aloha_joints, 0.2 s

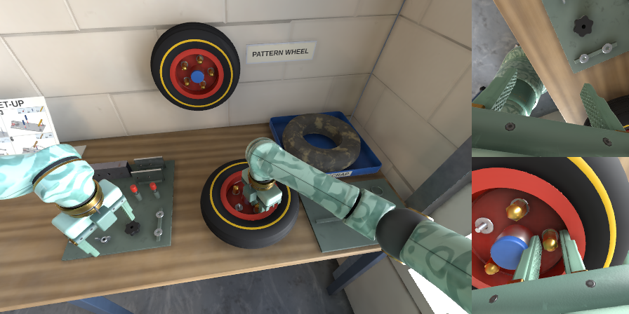R joints 40 21 -53 89 82 -120 156, 441 -127 98, 0 0 -100, -92 -40 0, 26. L joints 95 50 -117 118 -123 79 98, 374 227 187, -1 0 -100, 77 -64 0, 87. Torso joints 458. Base. Head -9 47. Camera 111 -12 675, 67 -10 -73, -15 -99 0
[1.656, 0.873, -2.048, 2.057, -2.152, 1.378, 1.708, 0.79, 0.705, 0.360, -0.933, 1.550, 1.434, -2.097, 2.720, 0.24, 0.458, 0.000, 0.000, 0.000, -0.151, 0.822]

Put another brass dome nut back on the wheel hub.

[1.657, 0.874, -2.048, 2.060, -2.153, 1.378, 1.709, 0.79, 0.711, 0.365, -0.933, 1.567, 1.455, -2.118, 2.740, 0.24, 0.458, 0.000, 0.000, 0.000, -0.154, 0.821]
